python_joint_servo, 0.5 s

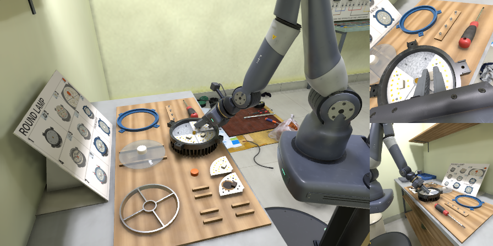R joints -1 30 129 -143 30 -17, 463 -62 71, 68 -29 -67, -39 -92 0, 11. Torso joints 501. Camera 384 696 545, 15 -84 -52, -99 -16 -2
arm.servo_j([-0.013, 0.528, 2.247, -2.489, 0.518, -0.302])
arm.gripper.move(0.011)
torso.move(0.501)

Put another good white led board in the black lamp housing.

arm.servo_j([-0.015, 0.544, 2.246, -2.501, 0.530, -0.285])
arm.gripper.move(0.000)
